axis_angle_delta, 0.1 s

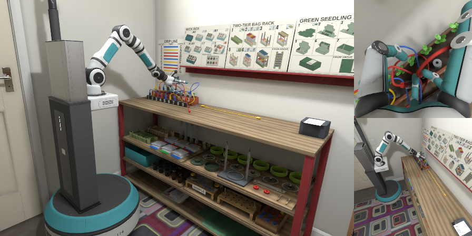R 811 -20 910, 82 -22 -53, -54 2 -84, 49, tips 0 -31 133, 113 -37 129, 12 32 132, -14 29 132, -118 -38 123. Base. Camera -623 -1312 1173, 71 65 -27, 68 -74 2

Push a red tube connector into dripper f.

position: -0.7 0.1 -0.6; rotation: -0.01 0.99 0.17 1.1; gripper: 5.4; thumb: 0.0 0.0 0.0; index: 0.0 0.0 0.0; middle: -0.5 0.1 -0.2; ring: 0.7 0.9 0.0; little: -0.3 -0.1 -0.6
base: 0.0 0.0 0.0
